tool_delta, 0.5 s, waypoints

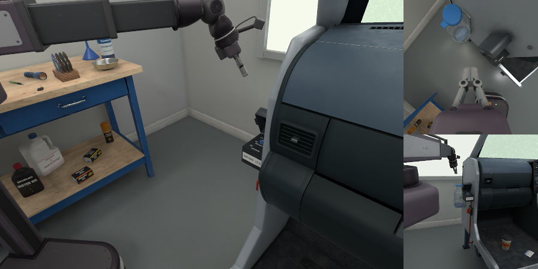R 115 216 668, 47 88 2, 2 1 -100, 0. Camera 1270, -3 54 84, 100 5 0

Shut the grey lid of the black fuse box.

R440501611500502500500
